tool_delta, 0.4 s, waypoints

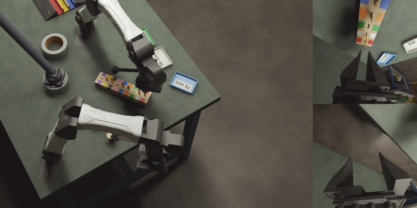R -15 1353 477, 6 100 5, 15 -6 99, 75. L -12 1383 758, 24 96 -10, 41 0 91, 20. Camera 1475, 2 89 45, 100 -2 0

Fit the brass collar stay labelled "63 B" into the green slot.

L503498514499500500493
